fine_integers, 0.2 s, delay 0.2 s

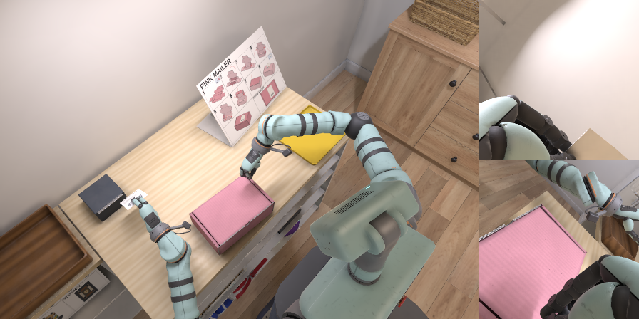R 492 -100 138, 0 0 -100, 12 99 0, 0, tips 12 35 104, 18 43 105, 3 42 105. L 662 231 174, 90 -2 -43, -43 0 -90, 0, tips 13 -37 103, 18 -46 104, 3 -46 104. Base. Camera 102 321 1131, 39 -37 -84, -71 -71 -2
49201,-10000,13770,-1962,-31350,40,0,1226,3489,10417,1789,4252,10542,331,4185,10488,66233,23094,17425,-15205,15392,-9841,0,1285,-3709,10323,1767,-4553,10436,327,-4637,10397,0,0,0

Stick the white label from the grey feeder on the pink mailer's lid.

49224,-9982,13758,-1961,-31351,50,0,1266,3827,10325,1808,4005,10441,338,4137,10470,59838,16482,18162,-14796,15731,-10129,0,1398,-4455,10054,1712,-3880,10156,351,-4294,10228,3,2,1
